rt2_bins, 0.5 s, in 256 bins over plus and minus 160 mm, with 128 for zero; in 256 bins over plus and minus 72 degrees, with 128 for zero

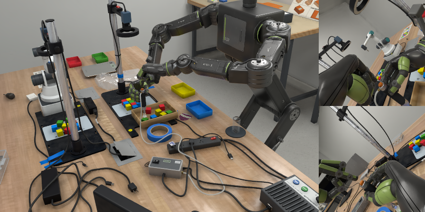R 600 11 162, 15 99 -1, 99 -15 4, 18, tips 15 28 125, 21 61 125, 4 60 125, -13 60 121, -28 57 109. L 597 22 212, 49 -26 -83, -54 66 -53, 0, tips 21 -44 80, 18 -48 125, 6 -44 74, -10 -40 66, -22 -39 60. Base. Camera 1064 1195 846, -36 -78 -51, -89 44 -5

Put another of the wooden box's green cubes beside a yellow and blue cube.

0 128 128 121 128 128 128 247 129 129 128 128 128 128 128 128 128 129 127 128 128 128 128 128 128 121 128 128 128 255 128 128 128 128 128 128 128 128 128 128 128 128 128 128 128 128 128 128
